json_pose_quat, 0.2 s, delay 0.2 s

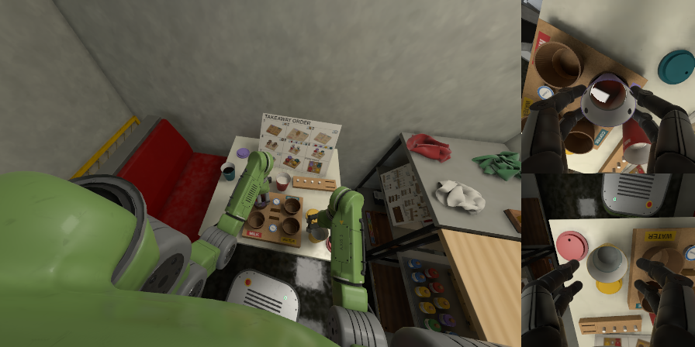R 401 -142 132, 0 0 -100, -16 99 0, 81, tips 19 -49 146, 18 49 146, -18 49 147, -18 -49 147. L 469 154 117, -1 0 -100, 82 58 0, 61, tips 19 38 147, 18 -39 146, -18 -39 146, -18 40 146. Base. Camera 102 24 854, 54 19 -82, 33 -95 0
{"right": {"position": [0.401, -0.142, 0.132], "rotation": [0.001, -0.078, 0.997, 0.000], "gripper": 0.081, "thumb": [0.019, -0.049, 0.146], "index": [0.018, 0.049, 0.146], "middle": [-0.018, 0.049, 0.147], "ring": [-0.018, -0.049, 0.147]}, "left": {"position": [0.469, 0.154, 0.117], "rotation": [0.004, -0.459, -0.889, 0.000], "gripper": 0.061, "thumb": [0.019, 0.038, 0.147], "index": [0.018, -0.039, 0.146], "middle": [-0.018, -0.039, 0.146], "ring": [-0.018, 0.040, 0.146]}, "base": [0.000, 0.000, 0.000]}

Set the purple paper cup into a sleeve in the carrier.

{"right": {"position": [0.400, -0.142, 0.132], "gripper": 0.082}, "left": {"position": [0.468, 0.153, 0.093], "rotation": [0.002, -0.458, -0.889, -0.001], "gripper": 0.046, "thumb": [0.019, 0.031, 0.146], "index": [0.018, -0.027, 0.145], "middle": [-0.018, -0.027, 0.145], "ring": [-0.018, 0.028, 0.145]}}
